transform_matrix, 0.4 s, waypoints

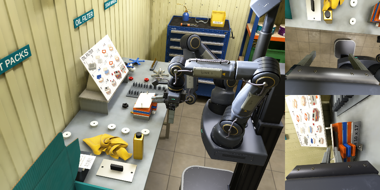R 476 -62 102, 97 -7 -23, -23 2 -97, 13. L 347 291 280, 0 -1 -100, -7 -100 1, 110. Base. Camera 337 1165 918, 14 -83 -54, -98 -18 2
right matrix: -0.077 -0.226 0.971 0.476 -0.997 0.023 -0.073 -0.062 -0.005 -0.974 -0.227 0.102; gripper: 0.013
left matrix: 0.997 -0.071 -0.002 0.347 -0.071 -0.997 -0.005 0.291 -0.002 0.005 -1.000 0.280; gripper: 0.110
base: 0.000 0.000 0.000

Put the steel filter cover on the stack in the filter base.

right matrix: -0.164 -0.397 0.903 0.455 -0.986 0.032 -0.164 -0.067 0.036 -0.917 -0.396 0.132
left matrix: 0.998 -0.069 -0.005 0.381 -0.069 -0.998 0.001 0.348 -0.005 -0.001 -1.000 0.220; gripper: 0.050
